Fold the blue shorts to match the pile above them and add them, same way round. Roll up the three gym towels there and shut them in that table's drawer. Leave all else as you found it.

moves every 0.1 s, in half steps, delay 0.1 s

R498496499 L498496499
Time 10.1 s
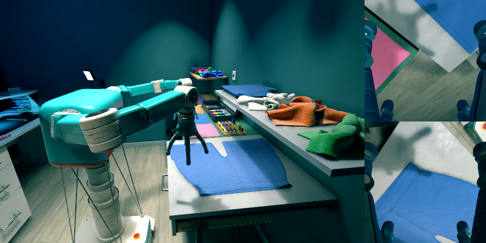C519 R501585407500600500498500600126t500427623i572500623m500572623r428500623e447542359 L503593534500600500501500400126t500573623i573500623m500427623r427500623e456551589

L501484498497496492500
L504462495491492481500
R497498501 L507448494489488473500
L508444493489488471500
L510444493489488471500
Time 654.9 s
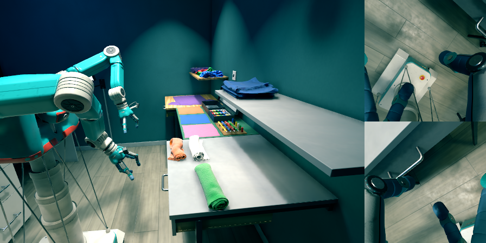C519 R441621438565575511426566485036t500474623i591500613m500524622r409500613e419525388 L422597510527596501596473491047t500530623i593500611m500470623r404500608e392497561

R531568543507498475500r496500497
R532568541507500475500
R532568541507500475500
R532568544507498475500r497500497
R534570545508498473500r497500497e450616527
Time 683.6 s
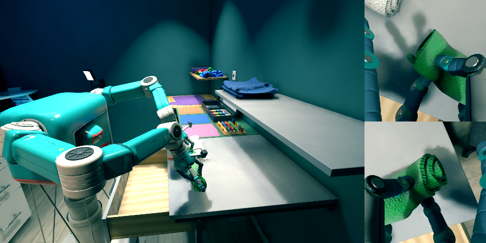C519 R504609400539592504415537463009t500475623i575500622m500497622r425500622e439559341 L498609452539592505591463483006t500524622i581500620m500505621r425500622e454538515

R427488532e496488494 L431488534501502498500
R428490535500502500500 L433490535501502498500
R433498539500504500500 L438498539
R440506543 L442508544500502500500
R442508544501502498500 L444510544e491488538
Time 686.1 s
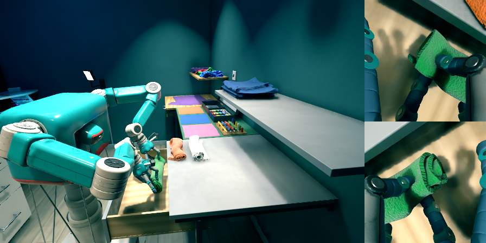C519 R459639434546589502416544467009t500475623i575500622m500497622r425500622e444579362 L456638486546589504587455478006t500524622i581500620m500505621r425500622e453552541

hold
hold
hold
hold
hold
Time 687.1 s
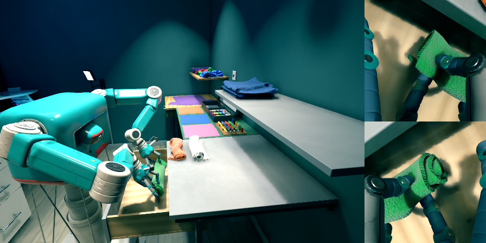C519 R461645434554584503421552468009t500475623i575500622m500497622r425500622e443584363 L458645486555584503582447477006t500525623i581500620m500506620r425500622e454559539

R522532501501500478500 L519532502501500478500e500540480
R523530502501500478500 L523530502501500478500
R523528502503500479500m500468465 L526530501502500481500m500529468
R522526501501502483500 L523526502501500483500e499524478
R522520501501502487500 L522522501500500485500e506502459
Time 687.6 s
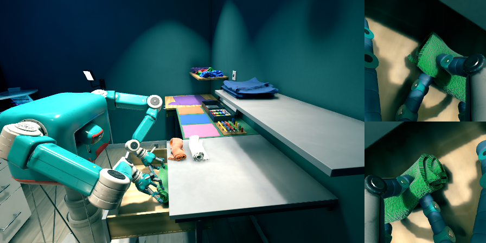C519 R467655434570572504433567469008t500474623i575500622m500496621r425500622e440591365 L464655487569572504571433477005t500525623i581500620m500507619r425500622e454571534

R522518501501500487500 L522518501501500487500e508490449
R520518500501500489500m500469466 L522518501502500492500e506490450
R511518501500500500500 L513516501500500500500m500528469e504490473
R502516501501500512500 L502514501499500511500e502492496
R496510500501500516500 L495510502499500517500
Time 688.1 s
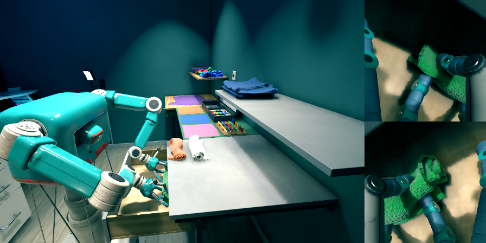C519 R472661434575566504438572469008t500474623i575500622m500496621r425500622e439595368 L469661487575566504565428476005t500525623i581500620m500507619r425500622e455570523

R494506499500500515500 L493506501499500517500
R493504501499500517500 L491504500499500517500
R492504498500500515500 L489504499500500515500
R494500499500500509500 Lm500529468
Rm500468465 L494504499502502505500
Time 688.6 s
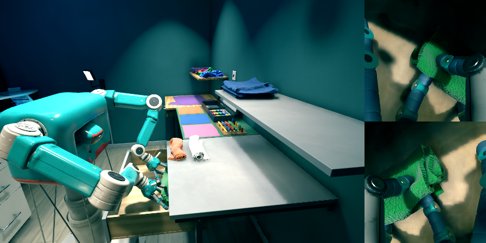C519 R471664435564576504428562469009t500474623i575500622m500496621r424500622e440593367 L468663487564576503575438477006t500525623i581500620m500506620r425500622e455567526

hold
hold
R498496499499500502500t500530483m500468466 L495500502m500528469r499500500
R499494497498500504500t500523488i506500497m500480479r495500498 L493498501505500504500t500477488i507500496m500517482r496500498
R501492498498500504500t500510496i512500494m500506496r488500494 L495496502t500491496i512500492m500491498r486500492
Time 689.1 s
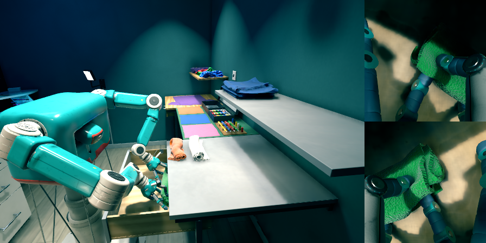C519 R470664435563578504427561468009t500474623i575500622m500497621r424500622e440593367 L468664487563578502576439478006t500525623i581500620m500506620r425500622e455566527

R499492497498500504500t500499500i517500489m500528501r485500491 L495496502504502502500t500501500i509500494m500471503r486500491
R499492497t500496501i513500491m500529501r488500492 L495494502504502502500t500504501i509500492m500467503r486500491
R499494497499502502500i510500492m500527501r491500493 Lt500506502m500470502r489500492
R498494499t500497501m500514501r493500494 L496494500499500502500i505500495m500486501
R497494501499500502500t500498501m500503501 Lt500503500m500495501
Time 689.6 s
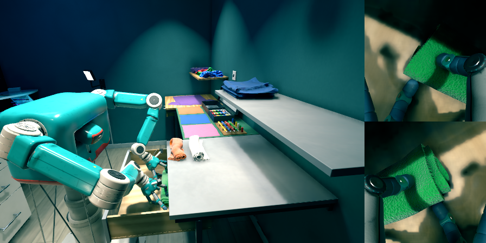C519 R470663434561579503425558468040t500472623i593500611m500525622r408500612e440591366 L467663487561579504577442476038t500527623i593500611m500476622r408500612e456565526

R496494500i502500499 L497496501499500502500t500501500i502500499
Rt500501500m500497500 L497496501t500499500
Lt500498500m500497502
hold
hold
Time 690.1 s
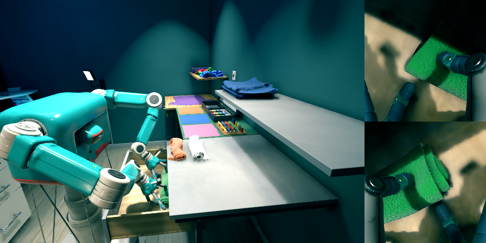C519 R470662434560580503425558468043t500471624i596500608m500528623r404500608e441591366 L466662488560580504578442476042t500528624i597500608m500473623r404500609e456564527

hold
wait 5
Lm500497500
hold
hold
hold
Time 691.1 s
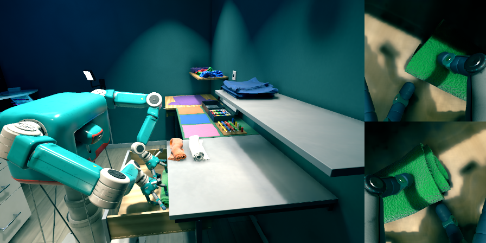C519 R470662434560580503425558468043t500472624i596500609m500528623r404500608e441591366 L466662488560580504578442476042t500528623i597500608m500472623r404500609e456564527

hold
hold
hold
hold
hold
Lm500498501
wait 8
Lm500497501
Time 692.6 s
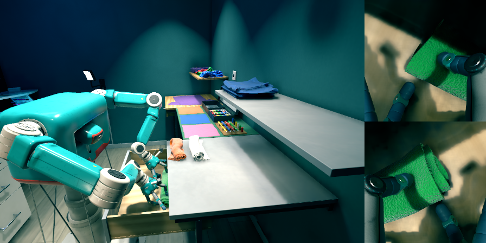C519 R470662434560580503425558468043t500472624i596500609m500528623r404500608e441591366 L466662488560580504578443476042t500528623i597500608m500472623r404500609e456564527

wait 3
R481472498500500504500t500498499m500503500 L485472500500498504500t500503500m500494501e503476499
R464448496500498509500 L470446497498498508500m500493501e504452506
R464436496501498512500t500498500 L469434496498500510500m500498500e501440507
R472434498499500511500 L472434498499500513500m500501499
R477434498499500513500 L477434498500500513500
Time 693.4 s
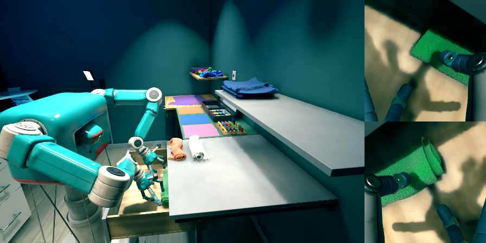C519 R464653433555583504422553467047t500470623i596500609m500530623r404500608e442586363 L461653487556583503581446477050t500531624i597500608m500467624r404500609e456556528

R478438499499500513500 L478438499499500513500
R485460500498500508500 L485460500498500508500m500501500
L493486501
hold
R500498500
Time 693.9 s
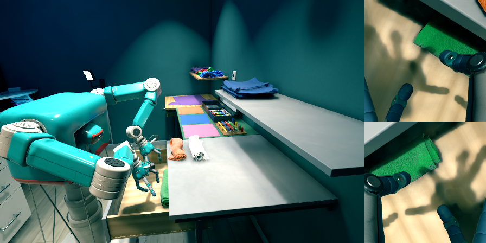C519 R459642433548588503418546467048t500469623i596500609m500531623r404500608e444579362 L457642487548588503586454477049t500531624i597500608m500469623r404500609e455544532

R499492502 L499492502
R501464512500502504500 L501464512500500504500e490460513
R502436523500502509500 L503434521500500509500e478424534
R502422529499500511500 L503420528499500511500e466414548
R505424531499500511500 L503424530498500510500e459420554
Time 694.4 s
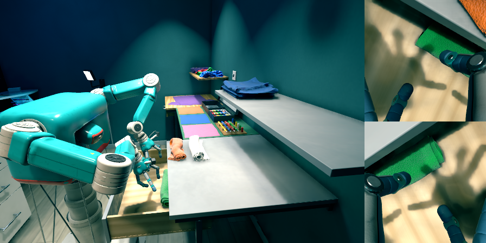C519 R460635436545589503416544468048t500469623i596500609m500531623r404500608e446575364 L457635490545589503587457477048t500531624i597500608m500469623r404500609e452535535

R515438544500502509500 L514438542498500508500e454436560
R523456559 L524456558
R529462566499502502500 L531462565499502502500e448480584
R529462565499502502500 L532462564499502502500e444498595
R528462564501500503500 L531462565501502503500e441504589
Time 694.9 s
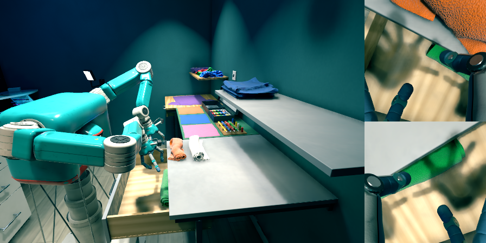C519 R465620449539592502413538469048t500469623i596500609m500531623r404500608e449566376 L462620503539592502590462477048t500531624i597500608m500469623r404500609e439520554

R529464566501500503500 L533466566501502503500e441510578
R534478569 L537476568e446516568
R537490572500502500500 L539490573
R539498573 L540498574e458522547
R535498567 L538498569500502500500e464524539
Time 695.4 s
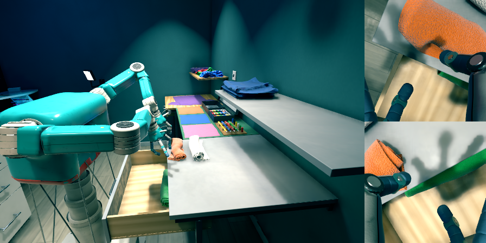C519 R474613468537593501412535470048t500469623i596500609m500531623r404500608e449562395 L472613521538593501590464476048t500531624i597500608m500469623r404500609e424523575

R521498541 L523498541
L507496512
hold
L498498499
R501500503 L498502499501502498500
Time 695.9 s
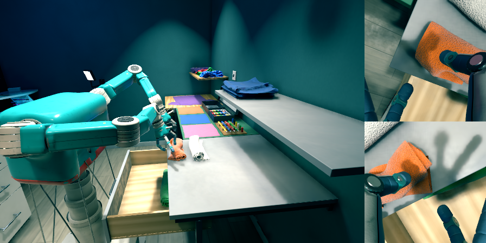C519 R479613477537593501412536470048t500469623i596500609m500531623r404500608e446561405 L477613531537593501590464475048t500531624i597500608m500469623r404500609e419526580

R512512508501492498500 L504514495501510498500
R522528515500484496500 L510530493500518496500
R527536517501480494500 L514538493500522496500
R526534519501480494500 L514538493500522496500
R520530514501488498500 L511534494501516498500
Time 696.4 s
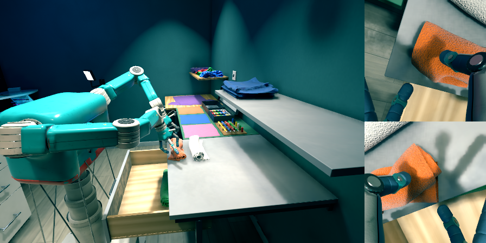C519 R483619480539592505416538461048t500469623i596500609m500531623r404500608e446564407 L480619530539592497586462465048t500531624i597500608m500469623r404500609e422529579

R512528508499496502500 L508532497501508503500
R508528506500498504500 L505530498500506504500
R509524504500498504500 L505528498501504503500e519508487
R503512504 L503516499501502503500
R499502502
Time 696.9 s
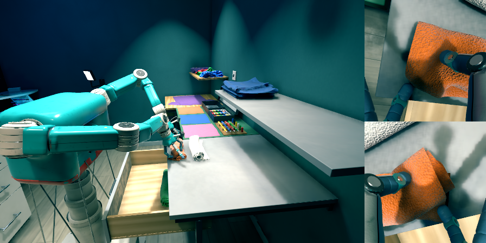C519 R488627482537593508418537456048t500469623i596500609m500531623r404500608e443569411 L482629529538592494583464457048t500531623i597500608m500469623r404500609e428534576

L497498501500500500500
hold
L500500500
Rt500505499m500496500 Lt500495500m500504500
Rt500506500 Lm500505500
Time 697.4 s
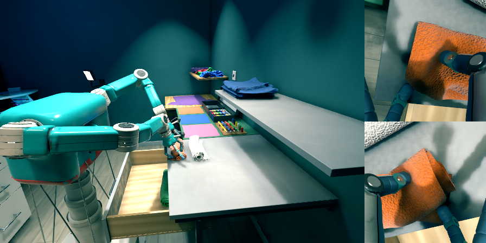C519 R488628483537593508418536456048t500469623i596500609m500531623r404500608e443569411 L483630528537593494583464457048t500530623i597500608m500469623r404500609e428534576

R500500500m500495500 Lt500495500m500505500
Rt500504500m500495500 Lt500494500m500505500
Rt500505500 Lt500494500m500505500
R500500500t500505500m500495500 Lt500493500m500505500
Rt500505500m500495500 Lt500493499m500506500
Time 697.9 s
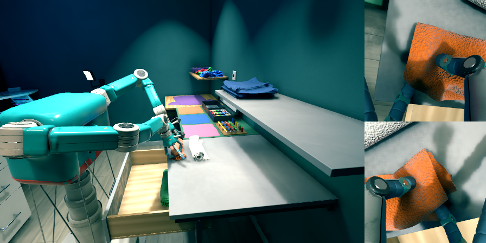C519 R488628483537593508418536456034t500477623i596500609m500524623r404500608e443570411 L483629528537593494582464457035t500524624i597500608m500476623r404500609e428534576

Rt500506500m500495500 L497502501t500492499m500506500
Rt500506500m500495500 Lt500498499m500506500
R500500500t500507499m500494500 Lm500506499
Rt500507499m500494500 Lm500507499
Rt500507499m500494500 Lm500506499
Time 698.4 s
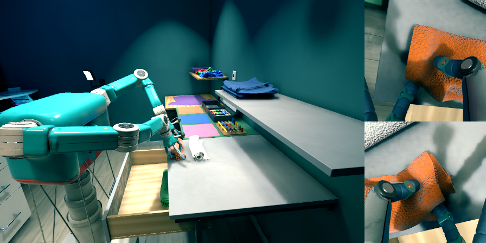C519 R488628483537593508418537456023t500483624i596500609m500519624r404500608e443570411 L483630528537592494582464457025t500522624i597500608m500483624r404500609e428534576

Rt500502499m500493499 L500502500m500506499
R500502500m500493499 Lm500506499
Rm500493499 Lm500506500
Rm500493499 Lm500506500
R498500499m500493499 Lm500506499
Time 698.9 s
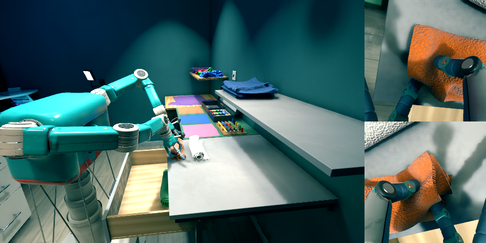C519 R488629483537593508418537456018t500482624i596500609m500513624r404500608e443570412 L483630528537593494582464457020t500522624i597500608m500489624r404500609e428534576

Rt500509496m500490495 Lm500508499
R500502500t500521489i498500502m500475483r503500503 Lm500509500
Rt500530480i495500504m500464469r505500504 Lm500509500
Rt500531477i493500505m500463465r505500504 Lt500496499m500510499
Rt500530478i495500504m500464466r505500504 Lt500485494i498500501m500521485r502500502
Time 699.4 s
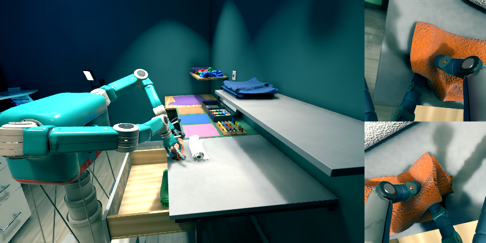C519 R488629483537592508418537456011t500485623i593500611m500509622r407500611e443570411 L483630528537593494582464457015t500523624i597500608m500495627r404500609e428534576

Rt500529479i495500504r505500504 Lt500474486i496500504m500534469r505500504
R500502500i494500504r505500504 Lt500468479i495500504m500538456
Rr506500504 Li495500504m500537460r505500504
Ri494500504r506500504 Lt500472481i495500504r505500504
Ri494500503r506500503 L499502502i495500504r506500504
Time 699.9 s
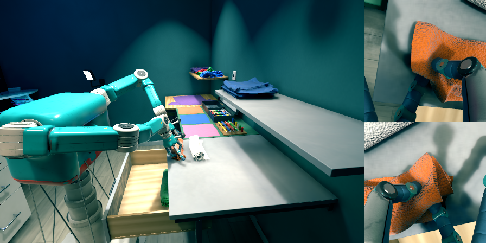C519 R488629483537592508418537456010t500485623i584500617m500509622r414500617e443570412 L483630528537592493582464456006t500519622i591500613m500499624r410500613e429534576

Ri495500503r505500503 Li494500504r506500504
Rr505500503 Li494500504r506500504
Ri497500501r505500502 L499502502i495500503r506500503
Rr503500501 Li495500503r505500503
R500502500i498500501r502500501 Lr504500502
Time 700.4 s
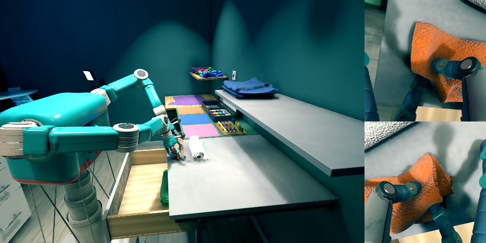C519 R488629483537592508418537456010t500485623i578500621m500509622r422500621e443570412 L483630528537593493582464456006t500519622i583500618m500499624r419500619e429534576

Ri498500501r502500501 Li496500502r504500502
R498502499 Lr503500501
L499504502
Li498500501r502500501
Li498500501
R500502500 Li498500501
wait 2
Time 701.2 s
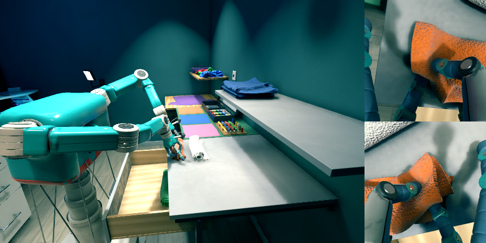C519 R488629483537592508418537456010t500485623i576500622m500509622r424500622e443570412 L483630528538592493582464456006t500519622i577500622m500499624r424500622e429534576

Li499500500
hold
Li499500500
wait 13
R499486497 L501484503
R499470497 L503466504
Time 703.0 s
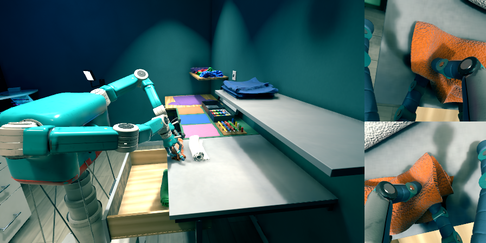C519 R488629483537592508418537456010t500485623i576500622m500509622r424500622e443570412 L483630528537593493582464456006t500519622i575500622m500499624r425500622e429534576

R500460496499496502500m500465467 L504454502499494502500
R501454494499494502500 L505450498499488502500
R501450494498494504500 L507448499501486503500
R501450494498494504500 L508448497501488503500e494472493
R501450487498500504500 L506448492500492504500e496472489
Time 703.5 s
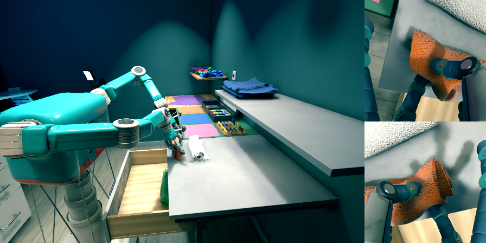C519 R489618481535593508419534453010t500486623i576500622m500509622r424500622e445565409 L485618528536593497587466463006t500518622i575500622m500499624r425500622e426529576

R500448480497504505500 L505448485499496506500e499476488
R502448477497506505500 L506448483501496507500
R501450474499506506500 L507450481501496507500
R503470461499504506500 L506468468500498504500t500473482
R505484452497502505500 L506484454500500504500
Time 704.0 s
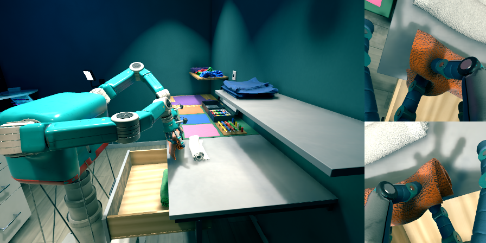C519 R489605475530595506415530456010t500486623i576500622m500509622r424500622e447558406 L486605524530595498590471467006t500518622i575500622m500499624r425500622e425522573

R506492445497502505500 L506492450500498504500
R503492446500502504500 L506492450500498504500
R503492446500502504500 L504492449500500504500
R504492449498502504500 L505492452e526490459
R502494468498502504500 L503496470499498502500
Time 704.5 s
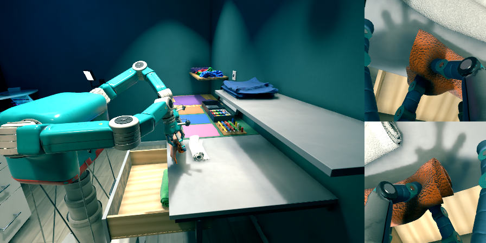C519 R491603461526596505413526457010t500486623i576500622m500509622r424500622e449557393 L488603510526597499591475467005t500518622i575500622m500499624r425500622e433521564

L500496491
hold
R497498501
hold
hold
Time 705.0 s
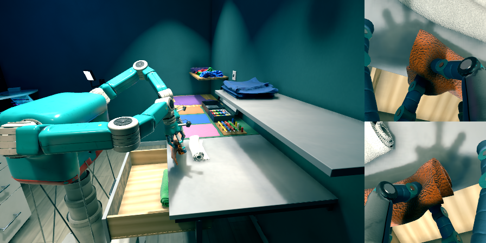C519 R491603458525597504413524458010t500486623i576500622m500509622r424500622e450557389 L488603507525597498591475468005t500518622i575500622m500499624r425500622e435519560

hold
hold
hold
hold
hold
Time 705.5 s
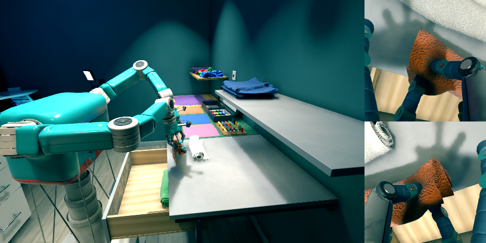C519 R491603458525597504413524458010t500486623i576500622m500509622r424500622e450557389 L488603507525597498591475468005t500518622i575500622m500499624r425500622e435519560

hold
hold
hold
hold
hold
